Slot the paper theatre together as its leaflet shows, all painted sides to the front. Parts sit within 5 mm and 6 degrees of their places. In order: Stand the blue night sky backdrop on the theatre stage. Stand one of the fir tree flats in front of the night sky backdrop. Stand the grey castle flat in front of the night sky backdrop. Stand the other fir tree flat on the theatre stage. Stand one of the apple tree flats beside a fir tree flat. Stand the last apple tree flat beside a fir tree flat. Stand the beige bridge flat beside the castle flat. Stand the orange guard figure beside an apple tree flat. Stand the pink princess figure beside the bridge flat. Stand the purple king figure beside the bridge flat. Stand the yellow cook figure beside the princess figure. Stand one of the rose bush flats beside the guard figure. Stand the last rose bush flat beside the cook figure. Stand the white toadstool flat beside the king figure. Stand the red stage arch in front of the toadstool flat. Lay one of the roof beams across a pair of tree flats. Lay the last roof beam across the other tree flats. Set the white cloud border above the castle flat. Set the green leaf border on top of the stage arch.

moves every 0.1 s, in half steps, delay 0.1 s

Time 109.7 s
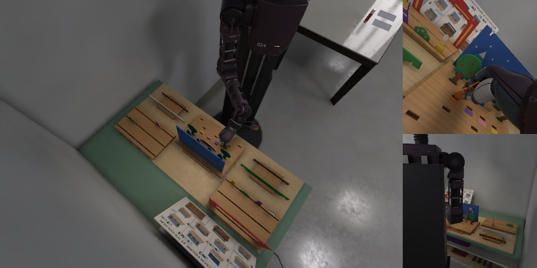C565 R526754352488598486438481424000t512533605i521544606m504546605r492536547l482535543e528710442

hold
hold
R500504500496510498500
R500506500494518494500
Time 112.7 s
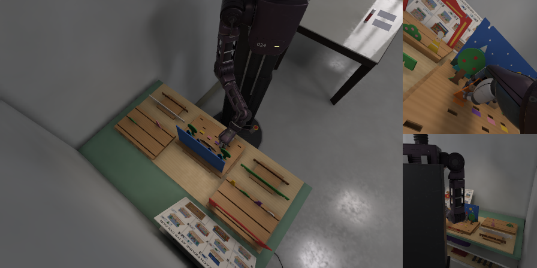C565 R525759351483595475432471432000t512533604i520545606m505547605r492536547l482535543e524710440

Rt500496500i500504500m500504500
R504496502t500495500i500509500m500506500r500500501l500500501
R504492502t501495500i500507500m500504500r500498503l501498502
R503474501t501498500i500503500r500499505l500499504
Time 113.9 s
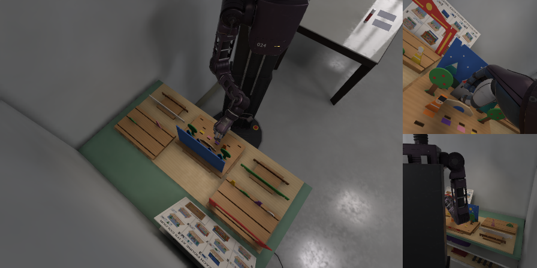C565 R514736357485597479433474431016t513525604i520554606m506554605r492534555l482533549e513708449

R399486548507498496500e483486560
R398488551507498496500e474484556
R398488551508498498500
R394492548508496498500l500500501
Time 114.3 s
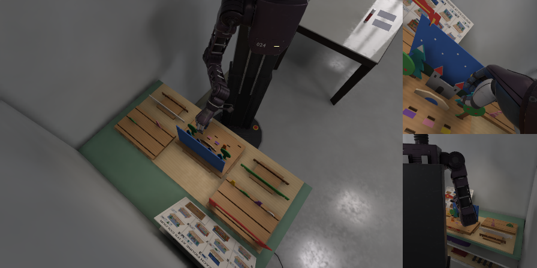C565 R493733368489598483434480428016t513525604i520554606m506554605r492534556l482533549e506705460

R393498547508496498500
R394504544507498496500
R396510543507498496500
R396518540507498496500e427444530
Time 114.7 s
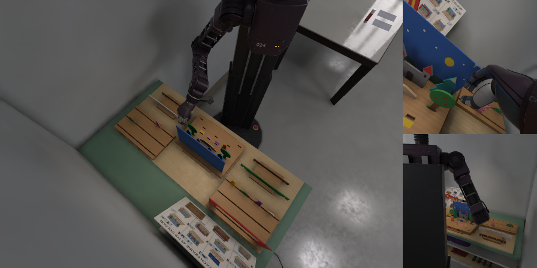C565 R471733377492599488435486425016t513525604i520554606m506554605r492534556l482533550e491696469

R395524538508498498500
R395528534508498498500
R399528529507496496500
R412528520505498497500
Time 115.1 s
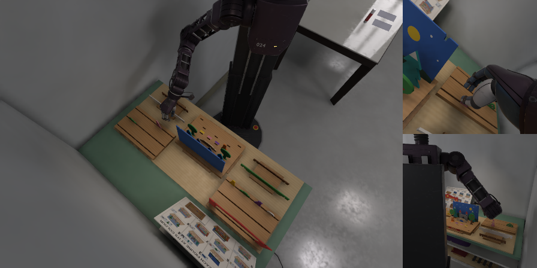C565 R450739385495600493436491423016t513525604i520554606m506554605r492534556l482533550e478685472

R427526509505498497500
R450522496
R467516491
R485510490
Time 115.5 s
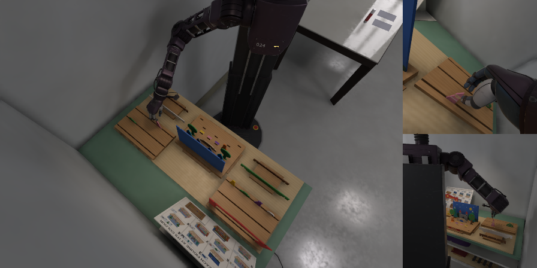C565 R436744386498600496437495422016t513525604i520554606m506554605r492534556l482533550e472681467

hold
hold
hold
hold
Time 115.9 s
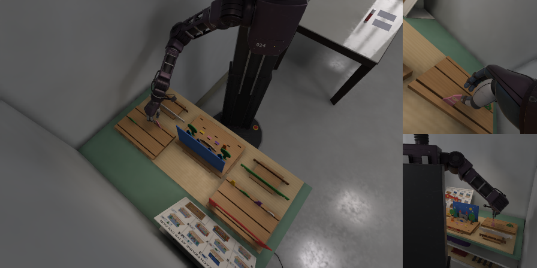C565 R435744385497600495437495422016t513525604i520554606m506554605r492534556l482533550e471681467

R503516501
R504532500
R503546498
R502548496
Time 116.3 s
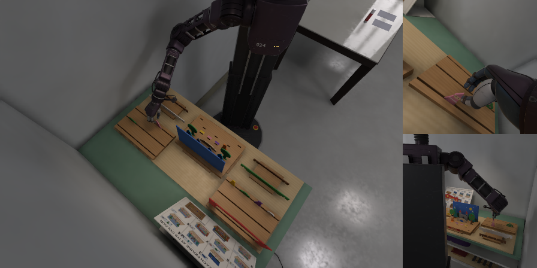C565 R435749386497600496437495422016t513525604i520554606m506554605r492534556l482533550e473684465

R502552499
R502548499t500505500i500493500m500495500
R502538499
R502524499501500502500t500505500i500493499m500495500
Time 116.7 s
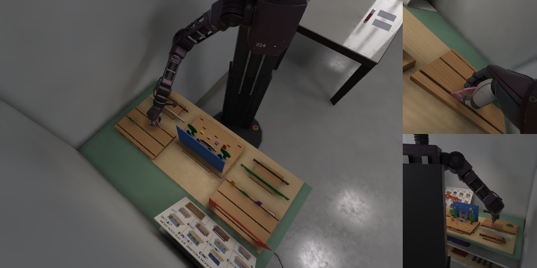C565 R435759385497600496437495422012t513527605i520551606m506552605r492534556l482533550e475688461

R503512501t500505500i500493499m500494500
Rt500504500i500494500m500494500
Rt500505500i499497500m500494500
Rt500503499i499498499m499499499
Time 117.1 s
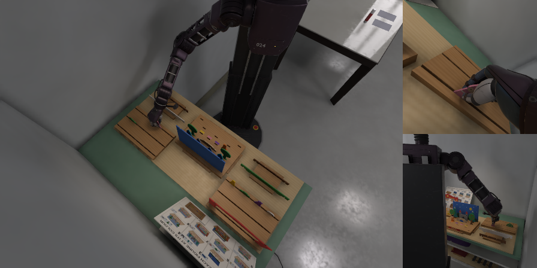C565 R435761386497600496437495422001t513531605i521545606m506545606r492534556l482533550e476689460

Rt501508497i498497498m499498498r500500498l501500498
Rt501513495i498494497m499496497
Rr500500497
Ri499493497m500494497l500500498
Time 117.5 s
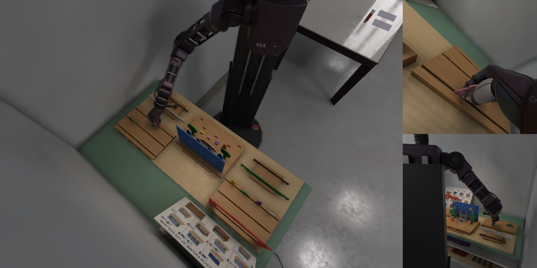C565 R435761386497600496437495422000t512532604i520545605m505545605r492534554l482533549e476689460

Rr500500498
Rr500500498l500500498
Rm499495498r500500498l500500498
R503488498
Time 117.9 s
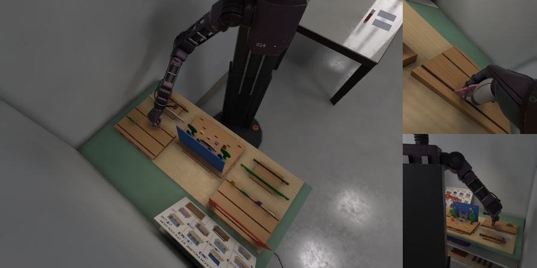C565 R435761386497600496437495422000t513532604i521544605m506545605r492534552l482533547e476689460

R503468498r499500498l500501498
R523454501
R555452503498500501500r500500498l500501498
R585462505497500502500
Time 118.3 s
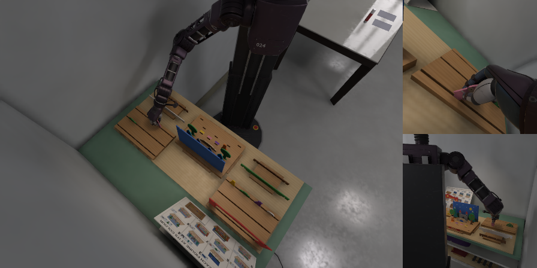C565 R438755386497600496437495422000t512532604i521544605m505545605r491534550l482534544e477688465

R602470506496500505500
R612476508496500505500i498494498r500501499l500501499e568526539
R617480507495500503500
R615482504497500502500
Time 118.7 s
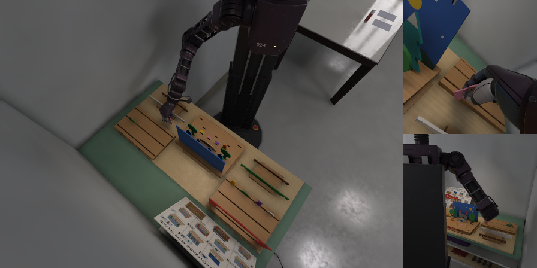C565 R458749387494600493438490423000t512532604i521544605m505545605r492534548l482535543e491693474

R615482504497500502500
R615484497496500505500r500501499
R617490487496500505500
R612498471495500503500e574526485
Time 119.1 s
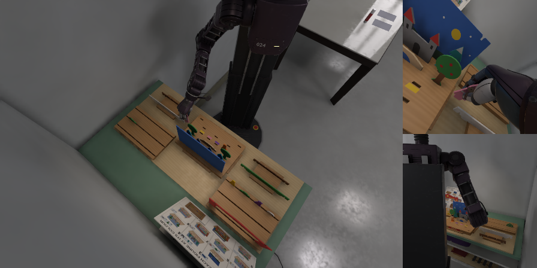C565 R481745387491599490438486423000t512532604i520544605m505545605r492535547l482535543e510699477

R606508456495500503500e539522471
R591518446e510522457
R575524442497500502500e499524445
R555526446e490520446
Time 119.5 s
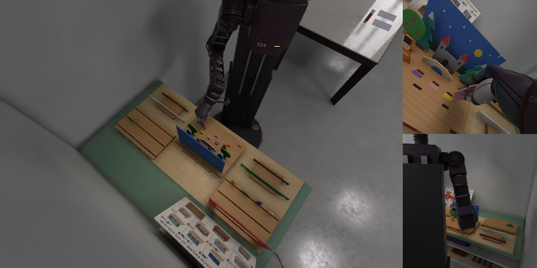C565 R501747379489599487438483424000t512532604i520544605m505545605r492536547l482535543e515704469

R536524454498498501500e484514452
R518522462498498501500e485510460
R504522470e489508469
R498518480e494504481
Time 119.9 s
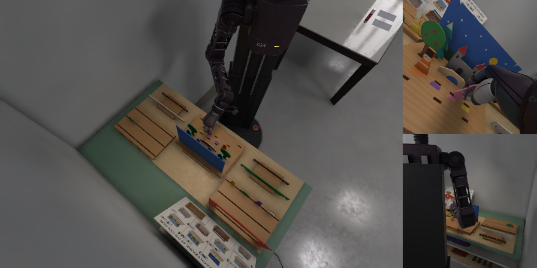C565 R507752370488598485438481424000t512532604i520544605m505545605r492536547l482535543e513706460

R497508490
hold
hold
hold
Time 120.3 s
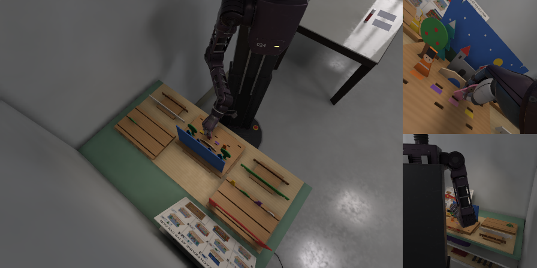C565 R506754368488598485438481424000t512532604i520544605m505545605r492536547l482535543e512706459

R502502499
R501508497
R501510497
R501510497
R501508497498500501500
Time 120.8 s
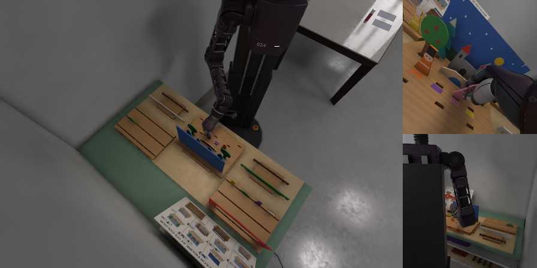C565 R506755368488598485438481424000t512532604i520544605m505545605r492536547l482535543e512707459

R501508497495502503500
R499508498491504505500
R501506497491506508500e507502501
R501508497492506507500
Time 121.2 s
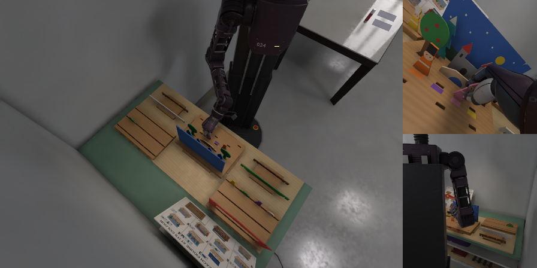C565 R505757367486597481437477426000t512532604i520544605m505545605r492536547l482535543e514707459

R501508497492504507500e496500498
R502508499e495498498
R502508499497502502500i498493497e495500498
R501508497
